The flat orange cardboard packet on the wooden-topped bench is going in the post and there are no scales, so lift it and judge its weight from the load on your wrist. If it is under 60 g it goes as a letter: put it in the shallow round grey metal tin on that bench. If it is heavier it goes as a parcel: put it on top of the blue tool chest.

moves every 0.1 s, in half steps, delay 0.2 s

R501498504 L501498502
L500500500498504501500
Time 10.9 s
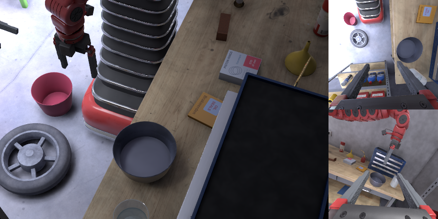C557 R391753478593509465470468410080e340737549 L442760455500600500593500463080e474697492

R503498503 L498502494497508503500
L495506487493518505500
L491510476490528508497
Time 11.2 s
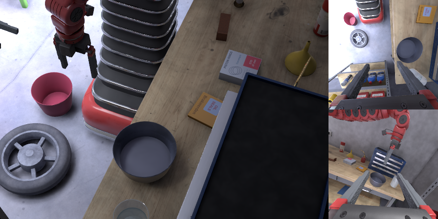C557 R391754478593509465470468410080e340737549 L442761454500600500593500462080e475697492

L490514465484536510500
L490516459481540511496
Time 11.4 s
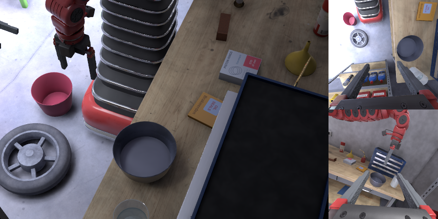C557 R391754478593509465470468410080e340737549 L441761453498600498590501457080e475698492

Re501500496 L495520457477542508500e513542500
L501524455477542506500
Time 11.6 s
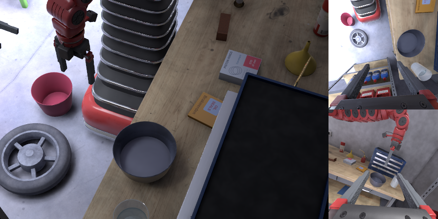C557 R391754478593509465470468410080e340737549 L440763450495600494585501448076e476699492

L510530456475542502500
L523536458474540499500
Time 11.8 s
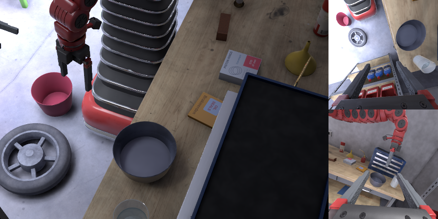C557 R391754478593509465469469410080e340737549 L440764447492599490580500440076e477701492

Re502502493 L524534462475536496496e507578514
L528530471479528495500e482606515
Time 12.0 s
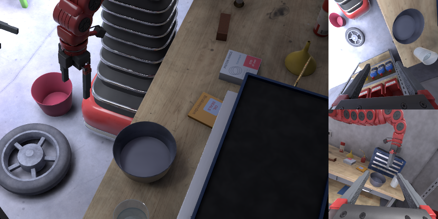C557 R391754478593509465469469410080e340737549 L440767443489598485572497430076e478705492

L527528480483520495500e462614520
L533534486489512493500e458596524
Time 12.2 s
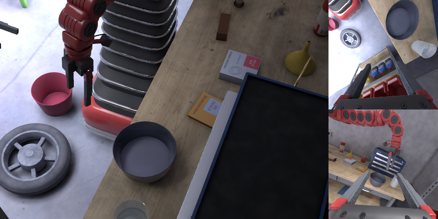C557 R391754478593509465470469410080e340737549 L442770439489597479563490423072e480708494

L533532490490512491500e462568520
L539538490487516488500e460566525
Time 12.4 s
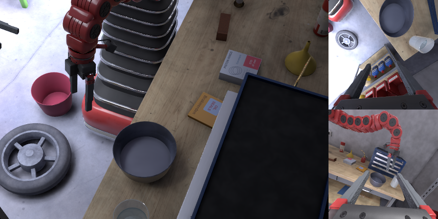C557 R391754478593509465470468410080e340737549 L444772437487596474557486419072e478718496

L557552488483522483500e455576535
L578572491480526475497e446590545
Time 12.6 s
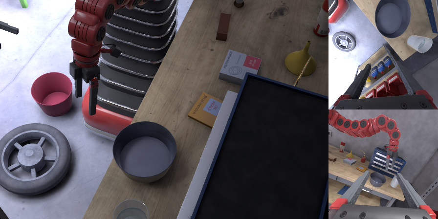C557 R391754478593509465470469410080e340737549 L447776435489595471553481417072e473727499

L595586498482526468500e441600549
L605594509484526461496e444606546
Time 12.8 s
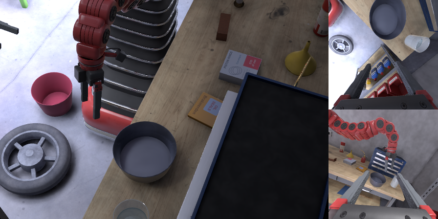C557 R391753478593509465470469410080e340737549 L450779434490594468548477415072e471731501

L610592522486526456500
L612590534490526455500
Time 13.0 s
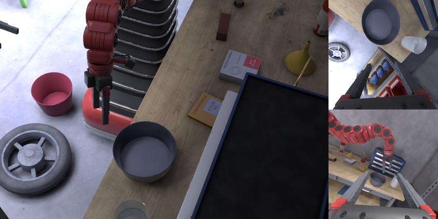C557 R391754478593509465470469410080e340737549 L458786433494593464539469413069e466739505

L611584543494524453500
L611578549498524454500e493588551
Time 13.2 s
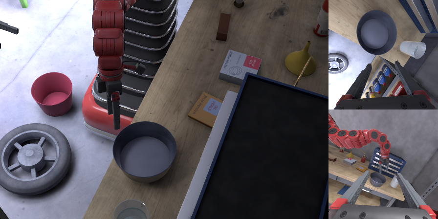C557 R391754478593509465470469410080e340737549 L467794435502592460528461412067e462748509

L608570553500522453500
L606566558503522454497
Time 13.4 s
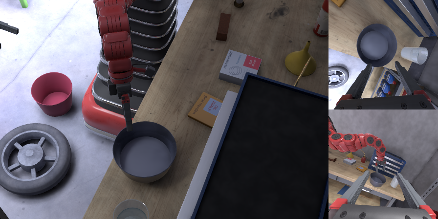C557 R391754478593509465470469410080e340737549 L476802438511590458516457411067e460755514

L603558563505522456500
L601552568509522454500
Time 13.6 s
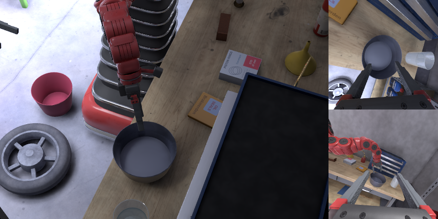C557 R391754478593509465470468410080e340737549 L486809443519588457504456410067e460762518

L600544571512522455500
L595538574514522457500
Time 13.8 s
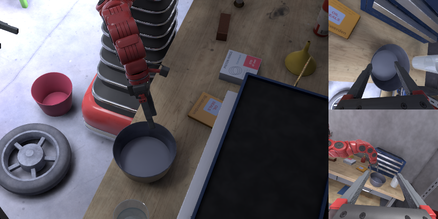C557 R391754478593509465470469410080e340737549 L497816449530585457489458410064e462772526

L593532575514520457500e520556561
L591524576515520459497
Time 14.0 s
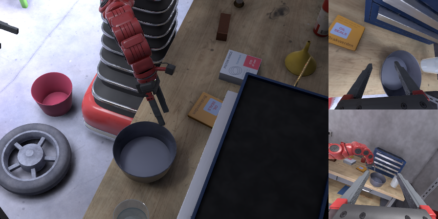C557 R391754478593509465470468410080e340737549 L505820456538582458478464409064e463778531

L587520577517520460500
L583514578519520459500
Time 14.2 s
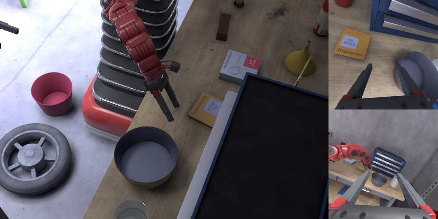C557 R391754478593509465470469410080e340737549 L511822461544580458471469410064e464780534

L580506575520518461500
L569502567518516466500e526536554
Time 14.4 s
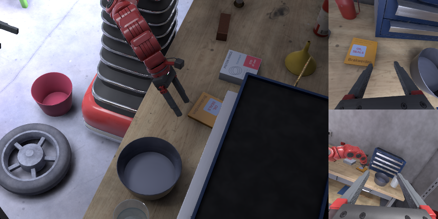C557 R391754478593509465470469410080e340737549 L519824467550576459462477410061e466785540

L552500551514512474500e519524542
L536500534510508481500
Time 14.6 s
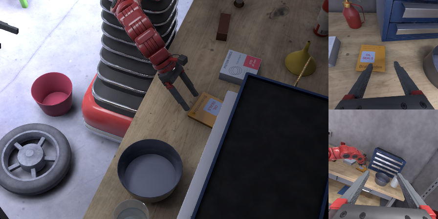C557 R391754478593509465470468410080e340737549 L527825475558571461453490412061e471790548

L519498517
hold
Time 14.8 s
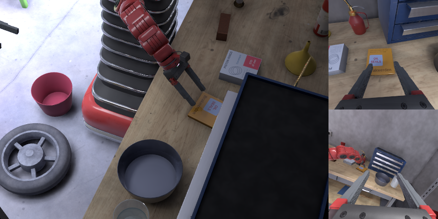C557 R391753478593509465470468410080e340737549 L532825480562568461449497414061e472792552

hold
hold
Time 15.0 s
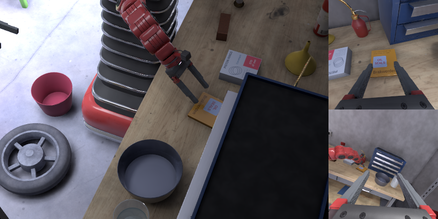C557 R391753478593509465470468410080e340737549 L533825481563567461448500415061e473792552

hold
hold
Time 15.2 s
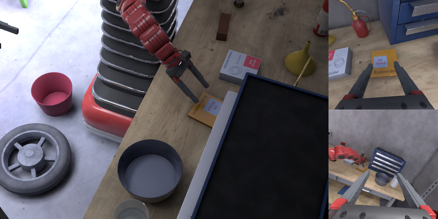C557 R391754478593509465470469410080e340737549 L533825481564567462448500414061e473792552

L503496503
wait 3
L515504495
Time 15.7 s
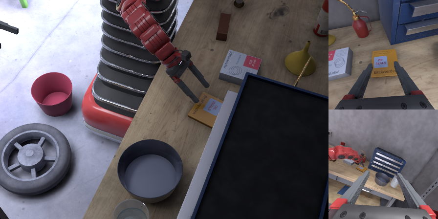C557 R391754478593509465470469410080e340737549 L533825481564567462448500414061e473792552

L530510483
L558520466501500502500
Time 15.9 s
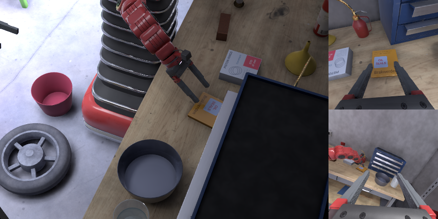C557 R391754478593509465470469410080e340737549 L533825481564567462448500414061e473792552

L579530453501500504500
L596538442e570506428
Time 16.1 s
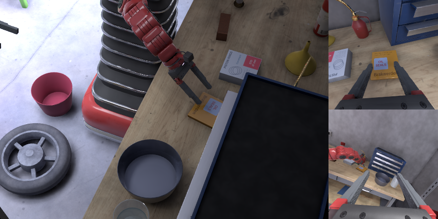C557 R391754478593509465470468410080e340737549 L536826479564567462448500414061e474793551

L601540438501500504500e576504428
L591544446501502504500e573504438
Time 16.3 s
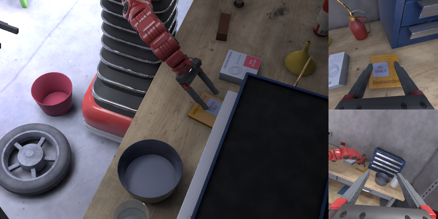C557 R391754478593509465469468410080e340737549 L543829475563568462449500414061e479793546

L572542459
L541540479
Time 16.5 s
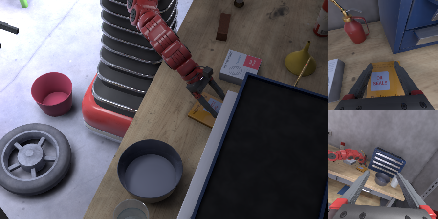C557 R391754478593509465469469410080e340737549 L554834468563569463449501414061e488794537

L513534493499502503500
L483522511499504503500
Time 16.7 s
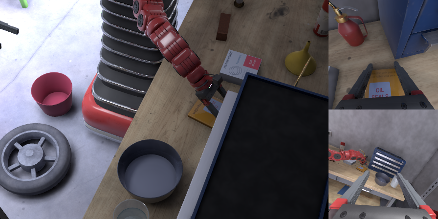C557 R391754478593509465470469410080e340737549 L558837466562569463448501414061e491794536

L459510523
L442502534500506500500
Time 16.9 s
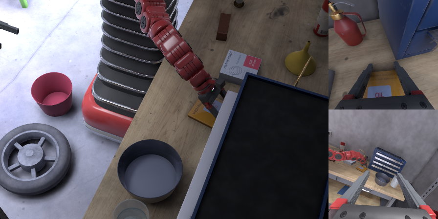C557 R391754478593509465470469410080e340737549 L558840465562570463448500414061e493795535

L432502541500506500500
L429502545500506500500e440504553
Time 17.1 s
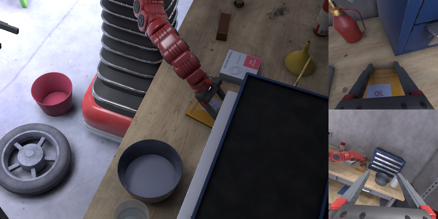C557 R391754478593509465470468410080e340737549 L553840468561570462447500415061e489796539

L425502546500506500500e439502556
L427498545500506500500e442498553
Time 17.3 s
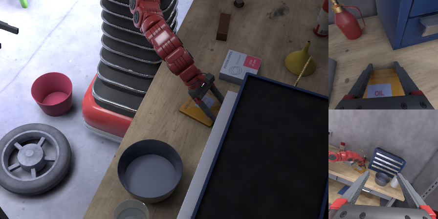C557 R391754478593509465470469410080e340737549 L549841471560569461445500416061e487797541

L428500547502506499500e446498557
L429500545500506500500e450496556
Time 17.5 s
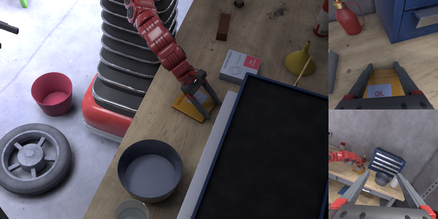C557 R391754478593509465470469410080e340737549 L541841476559569459443500418061e480797549

L431500546500506500500e453494557
L430502548501508502500e455492559
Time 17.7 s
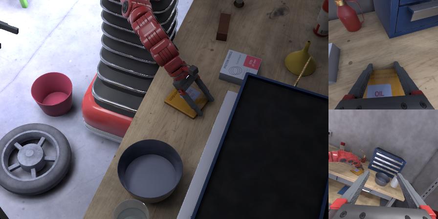C557 R391754478593509465470469410080e340737549 L536840478559569458442500418061e477797551

L430500548503508501500
L431500550502506499500
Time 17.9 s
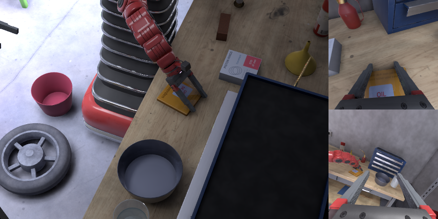C557 R391754478593509465470469410080e340737549 L530840482558569457441500419061e473796557

L433500550502506499500
L435500549
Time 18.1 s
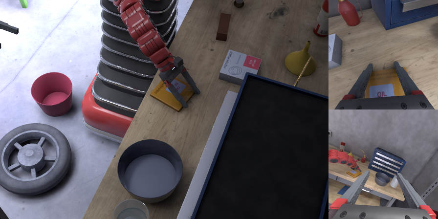C557 R391754478593509465470469410080e340737549 L524840486557569456439500421061e469795562

L440500547501504502500e468482554
L452500538
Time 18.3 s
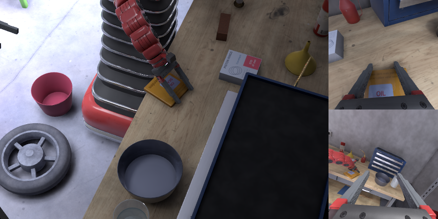C557 R391754478593509465470468410080e340737549 L518840490556569455437500422061e466795568

L468500529
L483500517
